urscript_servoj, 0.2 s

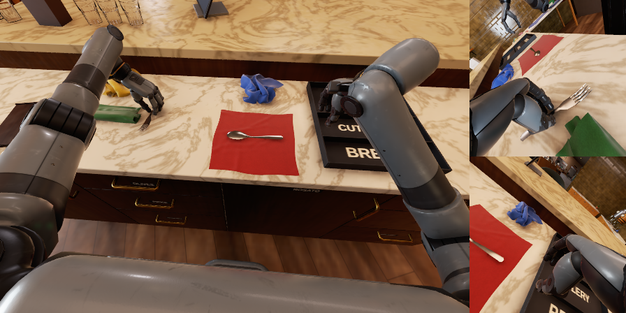R joints 23 43 -14 130 34 -100 42, 535 -220 142, -1 0 -100, 100 1 -1, 41, tips 17 18 124, 26 75 124, 6 75 124, -15 75 121. L joints 60 41 -22 34 83 -101 -99, 641 367 19, 0 2 -100, 12 99 2, 10, tips 17 -35 123, 25 -61 125, 6 -61 125, -13 -57 121. Torso joints 687. Base. Head 5 56. Camera 121 6 510, 56 5 -83, 8 -100 0
servoj([0.3983, 0.7588, -0.2515, 2.2764, 0.5922, -1.7389, 0.7274]) # right
rq_move(147) # right
set_thumb([0.017, 0.018, 0.124]) # right
set_index([0.026, 0.075, 0.124]) # right
set_middle([0.006, 0.075, 0.124]) # right
set_ring([-0.015, 0.075, 0.121]) # right
servoj([1.0509, 0.7090, -0.3859, 0.5991, 1.4533, -1.7643, -1.7199]) # left
rq_move(229) # left
set_thumb([0.017, -0.035, 0.123]) # left
set_index([0.025, -0.061, 0.125]) # left
set_middle([0.006, -0.061, 0.125]) # left
set_ring([-0.013, -0.057, 0.121]) # left
set_torso([0.687])
set_base([0.000, 0.000, 0.0000])
set_head([0.0829, 0.9742])

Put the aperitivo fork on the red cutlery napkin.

servoj([0.3992, 0.7585, -0.2526, 2.2751, 0.5918, -1.7386, 0.7275]) # right
rq_move(148) # right
servoj([1.0557, 0.7098, -0.3854, 0.5964, 1.4530, -1.7676, -1.7179]) # left
rq_move(251) # left
set_thumb([0.018, -0.040, 0.122]) # left
set_index([0.025, -0.058, 0.124]) # left
set_middle([0.006, -0.060, 0.124]) # left
set_ring([-0.014, -0.056, 0.121]) # left
set_base([0.000, 0.000, -0.0003])
